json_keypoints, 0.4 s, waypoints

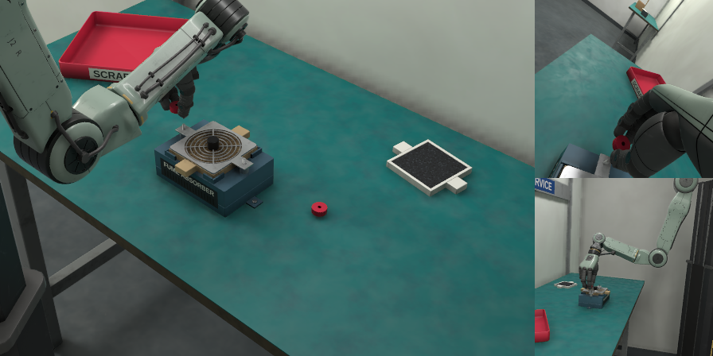R 524 -104 125, 0 1 -100, 64 77 0, 19, tips 19 37 148, 30 74 150, 8 75 150, -13 52 67. Base. Camera -693 -530 992, 76 16 -63, 21 -98 1
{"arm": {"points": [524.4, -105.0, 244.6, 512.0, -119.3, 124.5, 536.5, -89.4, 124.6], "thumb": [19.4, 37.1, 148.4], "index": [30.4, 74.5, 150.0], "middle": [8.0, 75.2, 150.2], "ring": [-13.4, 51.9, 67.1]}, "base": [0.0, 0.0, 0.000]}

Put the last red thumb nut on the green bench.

{"arm": {"points": [552.2, -66.8, 221.5, 541.5, -72.0, 101.5, 562.8, -61.9, 101.5], "thumb": [20.3, 52.7, 143.9], "index": [29.4, 67.1, 147.5], "middle": [8.1, 66.9, 146.9], "ring": [-13.4, 51.2, 67.4]}, "base": [0.2, 0.0, 0.000]}
